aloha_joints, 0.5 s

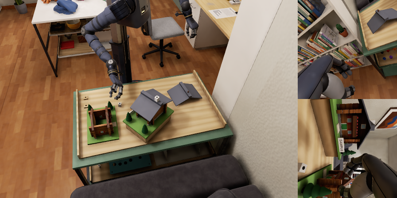R joints -57 4 32 122 -48 -26 32, 163 -557 144, -1 -79 -61, 96 -18 22, 34, tips 15 23 124, 23 72 125, 6 72 125, -10 40 65, -21 39 60. L joints 52 73 -79 130 42 -47 39, 419 220 217, 0 0 -100, -86 51 0, 24, tips 15 -27 124, 24 -66 125, 6 -66 125, -10 -40 66, -21 -39 60. Torso joints 794. Base. Camera 761 -1305 1144, -28 61 -74, 91 42 -1
[0.914, 1.269, -1.385, 2.266, 0.734, -0.812, 0.688, 0.25, 0.015, -0.027, 0.124, 0.024, -0.066, 0.125, 0.006, -0.066, 0.125, -0.010, -0.040, 0.066, -0.021, -0.039, 0.060, -0.993, 0.063, 0.560, 2.128, -0.845, -0.447, 0.564, 0.35, 0.015, 0.023, 0.124, 0.023, 0.072, 0.125, 0.006, 0.072, 0.125, -0.010, 0.040, 0.065, -0.021, 0.039, 0.060, 0.794, 0.000, 0.000, 0.000]

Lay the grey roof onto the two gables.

[0.914, 1.269, -1.385, 2.265, 0.733, -0.812, 0.688, 0.25, 0.015, -0.027, 0.124, 0.024, -0.066, 0.125, 0.006, -0.066, 0.125, -0.010, -0.040, 0.066, -0.021, -0.039, 0.059, -0.878, 0.421, 0.256, 2.298, -0.400, -0.861, 0.233, 0.36, 0.015, 0.022, 0.124, 0.024, 0.072, 0.126, 0.006, 0.072, 0.126, -0.010, 0.040, 0.066, -0.021, 0.039, 0.060, 0.794, 0.000, 0.000, 0.000]
